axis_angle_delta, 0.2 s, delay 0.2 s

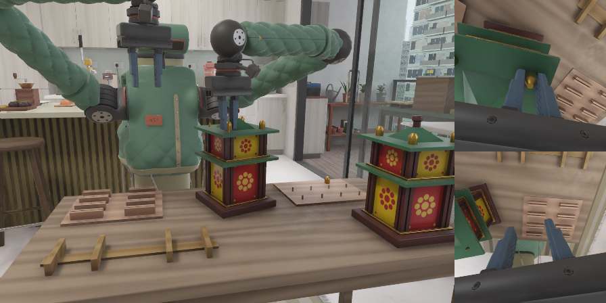R 722 -83 1108, 0 0 -100, 24 -97 0, 40. L 701 115 1002, 0 1 -100, 24 -97 -1, 16. Camera 1490 -108 1115, -94 26 -22, 27 96 1

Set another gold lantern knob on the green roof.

right position: -0.1 0.0 0.1
left position: 0.0 0.0 -0.6; rotation: -0.51 -0.75 0.42 0.1; gripper: 0.0
